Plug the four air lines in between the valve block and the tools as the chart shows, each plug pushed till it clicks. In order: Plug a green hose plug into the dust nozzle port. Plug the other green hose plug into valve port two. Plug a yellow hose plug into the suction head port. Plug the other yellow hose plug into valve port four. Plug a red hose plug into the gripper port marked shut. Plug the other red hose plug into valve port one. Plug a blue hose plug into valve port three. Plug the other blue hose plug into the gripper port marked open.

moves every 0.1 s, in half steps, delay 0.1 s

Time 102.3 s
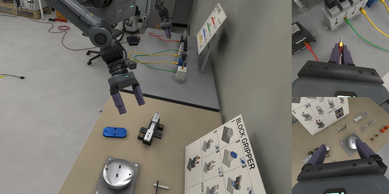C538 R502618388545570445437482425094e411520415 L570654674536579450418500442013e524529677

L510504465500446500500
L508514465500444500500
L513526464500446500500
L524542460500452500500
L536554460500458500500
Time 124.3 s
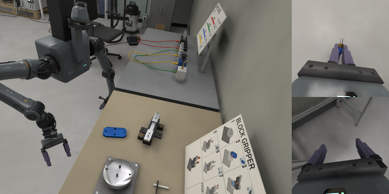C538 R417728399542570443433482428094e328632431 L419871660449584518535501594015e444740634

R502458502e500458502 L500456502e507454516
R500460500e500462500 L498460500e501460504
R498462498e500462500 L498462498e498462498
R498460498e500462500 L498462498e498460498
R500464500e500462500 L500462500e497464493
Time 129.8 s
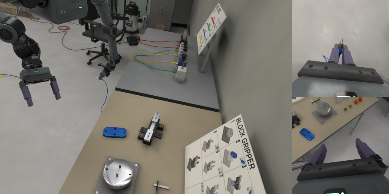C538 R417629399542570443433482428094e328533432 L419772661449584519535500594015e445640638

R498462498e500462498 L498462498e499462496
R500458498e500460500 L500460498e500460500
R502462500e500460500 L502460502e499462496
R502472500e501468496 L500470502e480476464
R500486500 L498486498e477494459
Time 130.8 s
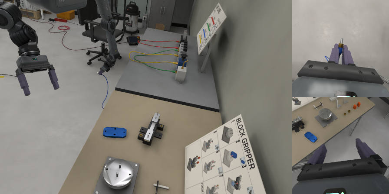C538 R417618399542570443433482428094e328520431 L419760661449584519534500594015e442628632

hold
hold
hold
hold
L512480510
L526458523500502500500
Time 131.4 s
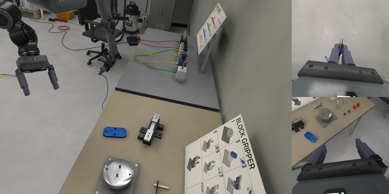C538 R417618399542570443433482428094e328520431 L419760661449584519535500594015e442628633

L548436539500504500500
L553424542498508500500
L555416543498514500500e561416580
L558412547500522500500
L562408552500532500500
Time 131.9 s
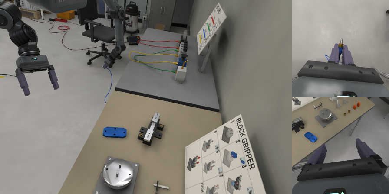C538 R417618399542570443433482428094e328519431 L430743670451584522541500591015e458609657

L561410554498542500500
L560412552498550500500
L557416547498554500500
L554420540498556498500
L548422537498556498500
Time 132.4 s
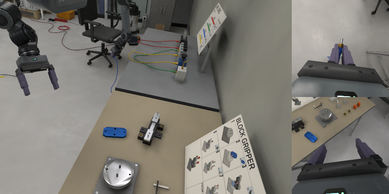C538 R417618399542570443433482428094e328519431 L447718684465585539574501567015e468585672

L543426530498556500500
L540426526498556500500
L537426519498556500500
L534426516498556500500
L528424511498556500500
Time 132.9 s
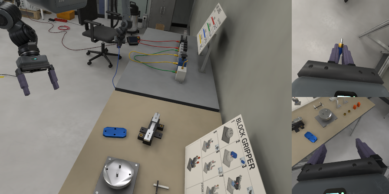C538 R417618399542570443433482428094e328519431 L459697692490586550598501519015e465564682

L526422505496556499500
L524424500496556499500
L525426496498554500500e459414515
L524428490498554500500
L525430484496556501500
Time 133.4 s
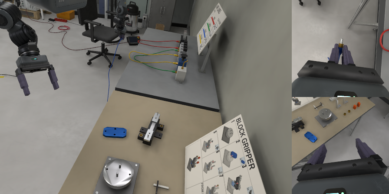C538 R417618399542570443433482428094e328519431 L467675693516587546594501466015e455540689

L526432480496556501500
L531434477496556501500
L534438472498556502500
L535442464498558502500
L538448458498558502500e479448484
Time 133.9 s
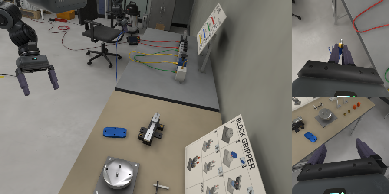C538 R417618399542570443433482428094e328519431 L473658688534589532568501427015e448519686

L542454457498556502500e481454484
L547460454498556502500e487462483
L550464448497556504500e493468484
L557468441499556504500
L566472437500552502500
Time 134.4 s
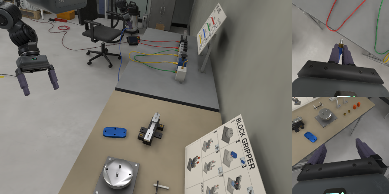C538 R417618399542570443433482428094e328520431 L486644674544590507515500401015e444507682

L578478429500538502500
L589482427500524502500
L594492428
L598502430500502500500
L601512437
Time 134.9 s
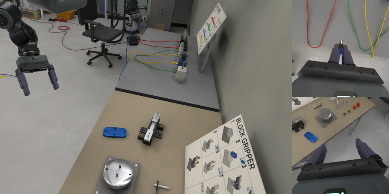C538 R417618399542570443433482428094e328520431 L509639655542590493484500401015e450509681

L602522443500500500500
L602534454
L603544462
L601552470
L602554476
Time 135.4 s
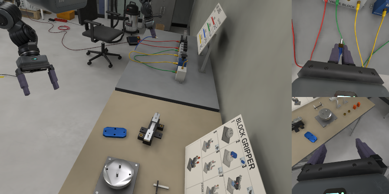C538 R417618399542570443433482428094e328520431 L537647640542591493483500401015e463536684

L603556480
L601558480
L601556480
L599548479
L584536483
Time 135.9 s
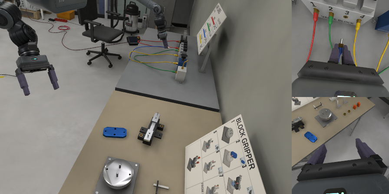C538 R417618399542570443433482428094e328520431 L565662634541591492483499401015e473575673

L565524489
L537510497
hold
hold
hold
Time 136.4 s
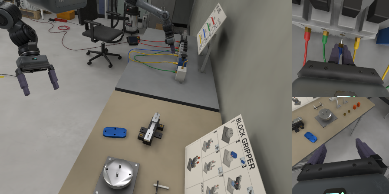C538 R417618399542570443433482428094e328520431 L579668631542590493483500401015e482584659

hold
hold
L502500502
L504498503
hold
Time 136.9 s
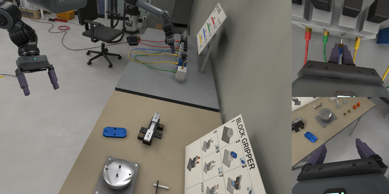C538 R417618399542570443433482428094e328519431 L579668632542590493483500401015e482584660

hold
hold
hold
hold
hold
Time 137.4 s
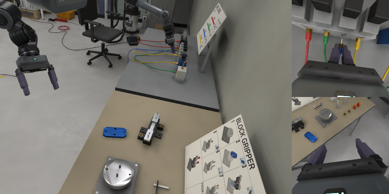C538 R417618399542570443433482428094e328519431 L579668632542590493483500401015e482584659

hold
hold
hold
hold
hold
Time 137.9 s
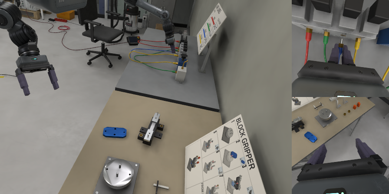C538 R417618399542570443433482428094e328519431 L579668632542590493483500401015e482584659

hold
hold
hold
hold
hold
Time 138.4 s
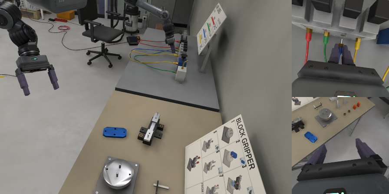C538 R417618399542570443433482428094e328519431 L579668632542590493483500401015e482584659

hold
hold
hold
hold
hold
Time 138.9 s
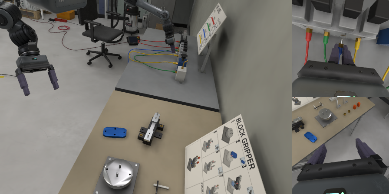C538 R417618399542570443433482428094e328519431 L579668632542590493483500401015e482584659

hold
hold
hold
hold
hold
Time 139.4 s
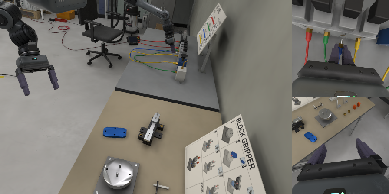C538 R417618399542570443433482428094e328519431 L579668632542590493483500401015e482584659

hold
hold
hold
hold
hold
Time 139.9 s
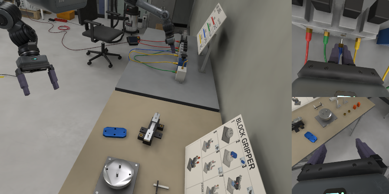C538 R417618399542570443433482428094e328519431 L579668632542590493483500401015e482584659

hold
hold
hold
hold
hold
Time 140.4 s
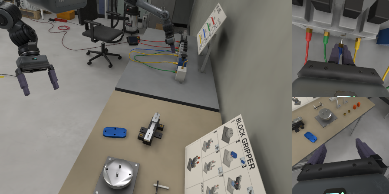C538 R417618399542570443433482428094e328519431 L579668632542590493483500401015e482584659

hold
hold
hold
hold
hold
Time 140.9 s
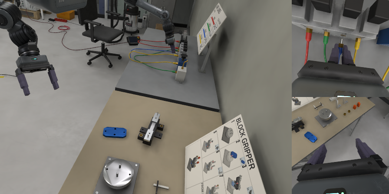C538 R417618399542570443433482428094e328519431 L579668632542590493483500401015e482584659

hold
hold
hold
hold
hold
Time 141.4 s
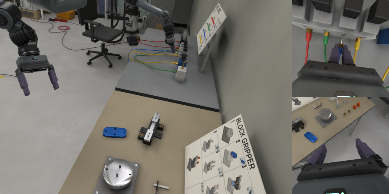C538 R417618399542570443433482428094e328519431 L579668632542590493483500401015e482584659

hold
hold
hold
hold
hold
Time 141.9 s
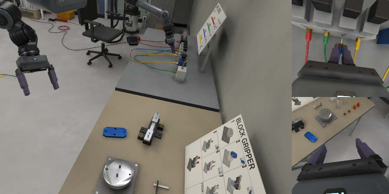C538 R417618399542570443433482428094e328519431 L579668632542590493483500401015e482584659

hold
hold
hold
hold
hold
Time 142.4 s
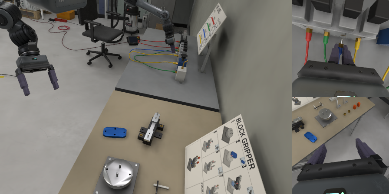C538 R417618399542570443433482428094e328519431 L579668632542590493483500401015e482584659

hold
hold
hold
hold
hold
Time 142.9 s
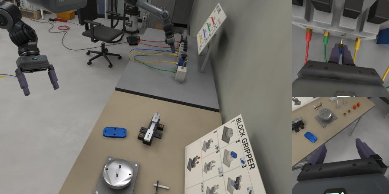C538 R417618399542570443433482428094e328519431 L579668632542590493483500401015e482584659

hold
hold
hold
hold
hold
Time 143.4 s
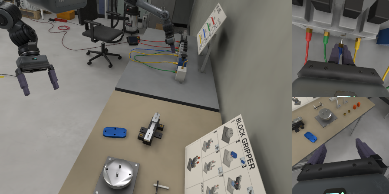C538 R417618399542570443433482428094e328519431 L579668632542590493483500401015e482584659

hold
hold
hold
hold
hold
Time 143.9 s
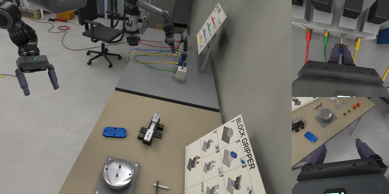C538 R417618399542570443433482428094e328519431 L579668632542590493483500401015e482584659

hold
hold
hold
hold
hold
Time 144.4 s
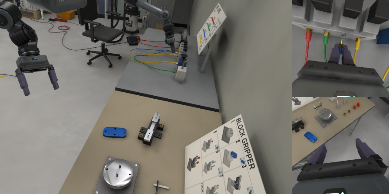C538 R417618399542570443433482428094e328519431 L579668632542590493483500401015e482584659

hold
hold
hold
hold
hold
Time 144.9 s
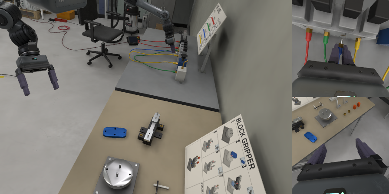C538 R417618399542570443433482428094e328519431 L579668632542590493483500401015e482584659

L505500497
L511500494
L518500493
L519500495
L513498498
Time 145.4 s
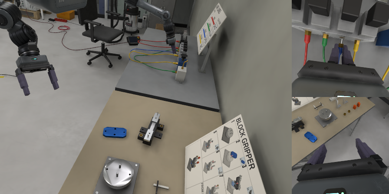C538 R417618399542570443433482428094e328519431 L581668631542590493483500401015e483585657

hold
L504500499
hold
hold
hold
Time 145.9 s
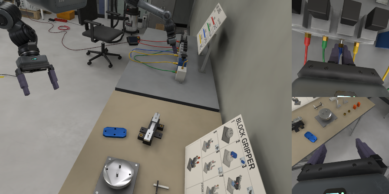C538 R417618399542570443433482428094e328519431 L582668631542590493483500401015e484585655

hold
L511498498
L517496497498500498500
L521494496499500496500
L521492494499500496500
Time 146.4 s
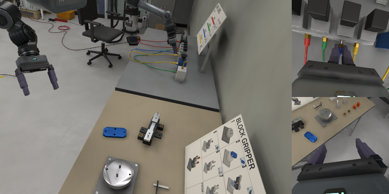C538 R417618399542571443433482428094e328520431 L583668631542590493483500401015e485585654

L524488492497500493500
L530486491
L534484492497498491500
L536484490
L521488494499500494500
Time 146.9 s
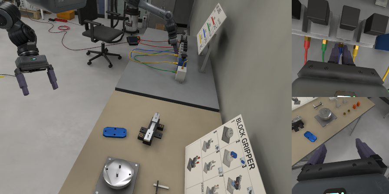C538 R416618399542571443433482428094e328519431 L585668630542590493483500401015e487585652

L509494497499500496500
L502498500498500500500
L496502501500502500500
L494504501
hold
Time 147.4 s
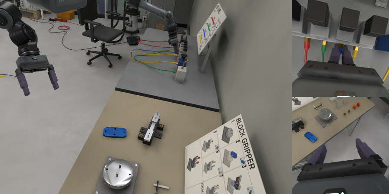C538 R417618399542570443433482428094e328519431 L585668630542591493483500401015e486585652

L494502499500500502500
hold
hold
hold
hold
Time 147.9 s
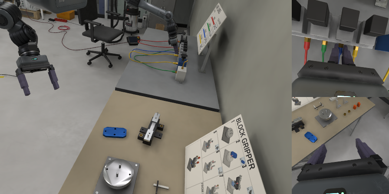C538 R417618399542570443433482428094e328519431 L585668630542590493483500401015e486585653

hold
hold
hold
hold
hold
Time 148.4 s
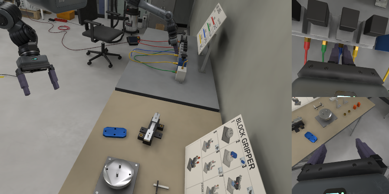C538 R417618399542570443433482428094e328519431 L585668630542590493483500401015e486585653

hold
hold
hold
hold
hold
